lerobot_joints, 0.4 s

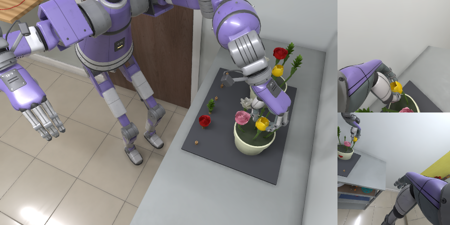R joints 64 98 4 114 -82 89 -155, 389 -392 1196, 0 0 -100, 100 0 0, 96, tips 15 -12 123, 21 106 124, 4 106 125, -13 107 122. L joints 132 6 -101 44 -102 70 -128, 724 50 1084, 1 0 -100, -98 -18 -1, 26, tips 15 -24 124, 24 -66 126, 6 -65 125, -10 -43 56. Torso joints 411. Base. Camera 863 -381 1666, -48 36 -80, 65 76 -5
{"right_j1.pos": 63.9, "right_j2.pos": 97.7, "right_j3.pos": 3.6, "right_j4.pos": 114.4, "right_j5.pos": -81.8, "right_j6.pos": 89.3, "right_j7.pos": -155.3, "right_grip.pos": 100, "right_thumb_x.pos": 15.0, "right_thumb_y.pos": -12.0, "right_thumb_z.pos": 123.1, "right_index_x.pos": 21.1, "right_index_y.pos": 105.6, "right_index_z.pos": 124.2, "right_middle_x.pos": 4.0, "right_middle_y.pos": 106.3, "right_middle_z.pos": 125.3, "right_ring_x.pos": -12.5, "right_ring_y.pos": 106.7, "right_ring_z.pos": 121.6, "left_j1.pos": 132.5, "left_j2.pos": 6.1, "left_j3.pos": -100.7, "left_j4.pos": 44.3, "left_j5.pos": -101.8, "left_j6.pos": 69.6, "left_j7.pos": -128.3, "left_grip.pos": 27, "left_thumb_x.pos": 14.8, "left_thumb_y.pos": -24.5, "left_thumb_z.pos": 124.4, "left_index_x.pos": 23.8, "left_index_y.pos": -66.1, "left_index_z.pos": 125.6, "left_middle_x.pos": 5.8, "left_middle_y.pos": -65.1, "left_middle_z.pos": 125.3, "left_ring_x.pos": -10.0, "left_ring_y.pos": -43.2, "left_ring_z.pos": 56.1, "t1.pos": 411.4, "forward.pos": 0.0, "left.pos": 0.0, "turn_left.pos": 0.0}

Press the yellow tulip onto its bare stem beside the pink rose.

{"right_j1.pos": 62.4, "right_j2.pos": 98.3, "right_j3.pos": 4.4, "right_j4.pos": 114.2, "right_j5.pos": -81.5, "right_j6.pos": 88.5, "right_j7.pos": -155.4, "right_grip.pos": 100, "right_thumb_x.pos": 14.9, "right_thumb_y.pos": -12.0, "right_thumb_z.pos": 123.1, "right_index_x.pos": 21.1, "right_index_y.pos": 105.6, "right_index_z.pos": 124.3, "right_middle_x.pos": 3.9, "right_middle_y.pos": 106.3, "right_middle_z.pos": 125.3, "right_ring_x.pos": -12.6, "right_ring_y.pos": 106.7, "right_ring_z.pos": 121.6, "left_j1.pos": 131.3, "left_j2.pos": 6.2, "left_j3.pos": -101.1, "left_j4.pos": 44.4, "left_j5.pos": -102.2, "left_j6.pos": 68.8, "left_j7.pos": -127.8, "left_grip.pos": 10, "left_thumb_x.pos": 18.8, "left_thumb_y.pos": -61.5, "left_thumb_z.pos": 109.4, "left_index_x.pos": 21.4, "left_index_y.pos": -45.8, "left_index_z.pos": 118.5, "left_middle_x.pos": 5.1, "left_middle_y.pos": -47.0, "left_middle_z.pos": 117.2, "left_ring_x.pos": -10.0, "left_ring_y.pos": -43.6, "left_ring_z.pos": 55.6, "t1.pos": 411.2, "forward.pos": -0.1, "left.pos": 0.1, "turn_left.pos": 0.0}
